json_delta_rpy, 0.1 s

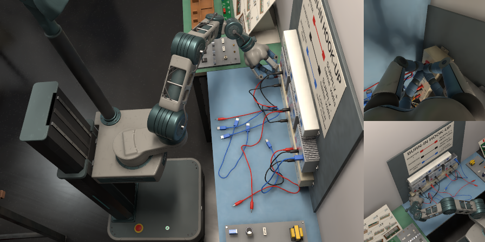R 621 317 105, 59 -34 -73, 51 -54 67, 5, tips 0 -15 153, 8 0 150, 0 9 151, -13 0 153. Base. Camera 469 -580 1377, -15 48 -87, 99 3 -16

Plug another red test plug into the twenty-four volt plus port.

{"arm": {"grip": 0.09, "thumb": {"thumb_x": 0.0, "thumb_y": -9.0, "thumb_z": 5.0}, "index": {"index_x": 14.1, "index_y": 0.0, "index_z": 6.1}, "middle": {"middle_x": 0.0, "middle_y": 14.1, "middle_z": 6.1}, "ring": {"ring_x": -14.0, "ring_y": 0.0, "ring_z": 7.0}}}
